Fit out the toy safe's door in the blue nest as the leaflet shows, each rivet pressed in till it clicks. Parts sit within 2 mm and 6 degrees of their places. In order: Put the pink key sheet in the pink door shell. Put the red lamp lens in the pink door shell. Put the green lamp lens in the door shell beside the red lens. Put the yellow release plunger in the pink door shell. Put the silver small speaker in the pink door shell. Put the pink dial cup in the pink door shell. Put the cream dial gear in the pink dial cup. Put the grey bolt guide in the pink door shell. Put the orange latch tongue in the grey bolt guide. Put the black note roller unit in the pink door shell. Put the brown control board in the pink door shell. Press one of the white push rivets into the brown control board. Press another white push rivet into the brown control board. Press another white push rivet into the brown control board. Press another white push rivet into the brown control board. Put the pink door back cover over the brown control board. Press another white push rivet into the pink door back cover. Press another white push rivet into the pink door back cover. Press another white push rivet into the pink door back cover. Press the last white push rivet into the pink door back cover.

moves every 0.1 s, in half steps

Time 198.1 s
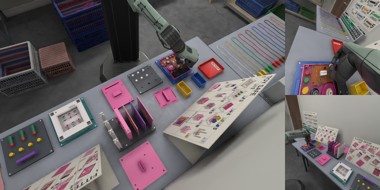C563 R565681394500600504600500499000t523541630i525566631m508553580r487550571e486605454

R500506500
hold
hold
hold
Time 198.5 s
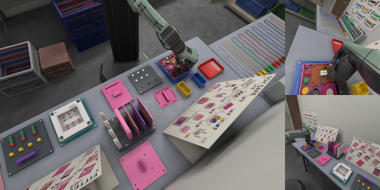C563 R565682394500600504600500499000t523541630i525566631m508553580r487550571e486605454

R500504500
R500508500
R500508500
R498512501t500505498i501496497
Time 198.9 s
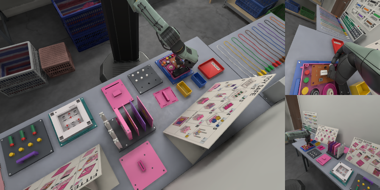C563 R565683394500600504600500499000t523541629i525566630m508553580r487550571e486604454

R498512501i501495497m500501499r500500499
R498514501t500506498m500501498r500501498
R498516501i501494497m500501497
R498516501t500507498i501493497r500501498
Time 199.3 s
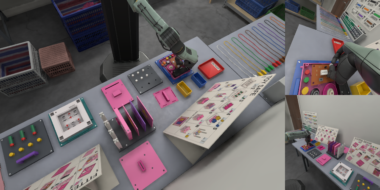C563 R565683394500600504600500499000t523541629i525566630m508554577r487551569e486604453

hold
Rm500500499
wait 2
R500508500t500504499i500497499
R500502500t500499500i500499500
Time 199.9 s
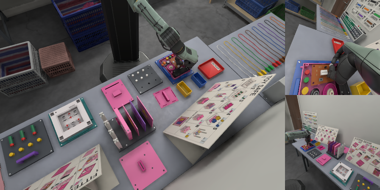C563 R565683394500600504600500499000t523541629i525566630m508554576r487551568e486604453

R500498500i500501500
R500494500
R500488500t500499500i500502500
R497482499t500497500i499506500m500499505r500499504
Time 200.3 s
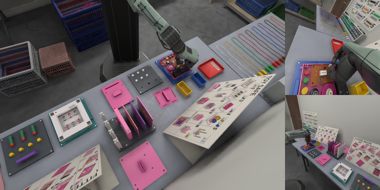C563 R565681393500600504600500499001t523540629i525567630m508554576r487551568e486605454

R493476500t500496500i499507501m500498508r500499506
R485472497t500498500i499506501m500498509r500499506
R465472492500502500500m500500507r500499506
R441476490500504500500t500501500m500501505r500499505
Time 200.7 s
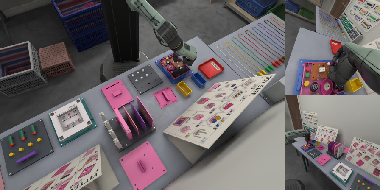C563 R559675392500600504600500498007t523537629i524574631m508552586r487550576e483605456

R422486485498506501500m500501504r500498505
R411494483498506501500r500499503
R408500482498506501500
R409504484498506501500
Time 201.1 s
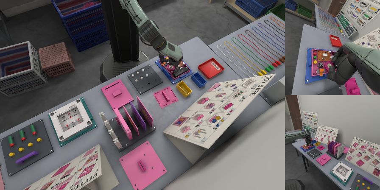C563 R540674389501600502600499493006t523538629i524574631m508552589r487548580e476607463

R408504485499506503500
R407504483499506503500
R407506483499506503500
R409510484499506503500
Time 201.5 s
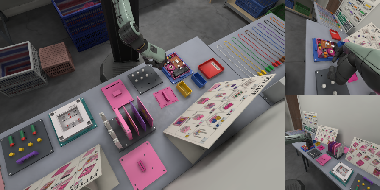C563 R519675386501600501599500488006t523538629i524574631m508552589r487548580e472608467

R419520485498506501500
R435530487
R458534492499502503500
R478532494
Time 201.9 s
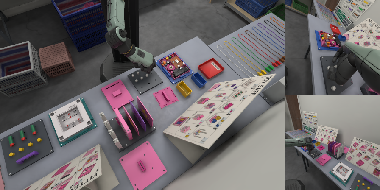C563 R506681384501600501599499486006t523538629i524574631m508552589r487548580e470608467

R492528498
R498524501
R501516502
R500510500
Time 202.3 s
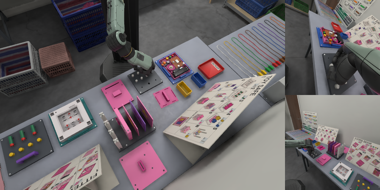C563 R506686384500600501599500486006t523538629i524574631m508552589r487548580e470608466

hold
hold
hold
Rt499503500i500496500
Rt499504500i500495500
